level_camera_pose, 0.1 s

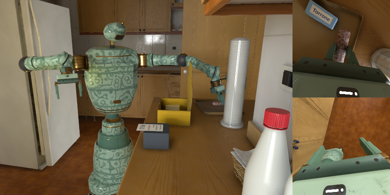R -430 300 1196, 14 94 -30, -91 1 -40, 110. L 484 385 1356, 34 94 1, 8 -1 -100, 34. Base. Camera 451, 0 25 97, 100 0 0
R392575549514594470409501460110 L621596589534594501508499400034 B500500500

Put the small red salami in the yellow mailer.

L620584593533594498506496400031
